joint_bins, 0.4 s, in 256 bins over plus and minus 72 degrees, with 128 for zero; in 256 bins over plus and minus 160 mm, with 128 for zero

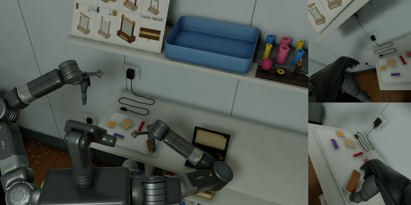R joints 54 56 -37 131 50 -89 47, 460 -228 37, 0 0 -100, 99 13 0, 56, tips 15 -2 124, 15 95 126, 6 43 74, -10 40 66, -22 39 60. L joints 128 23 -74 93 82 -103 68, 503 49 323, 0 0 -100, -100 0 0, 96, tips 15 12 123, 21 -106 124, 4 -106 125, -13 -107 122, -28 -104 102. Torso joints 173. Camera -554 -212 1255, 73 -2 -69, -3 -100 -1

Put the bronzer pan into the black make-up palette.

126 128 127 128 126 130 128 148 128 128 128 128 128 128 128 128 128 128 128 128 128 128 128 128 128 128 128 128 128 128 255 128 128 128 128 128 128 128 128 128 128 128 128 128 128 128 128
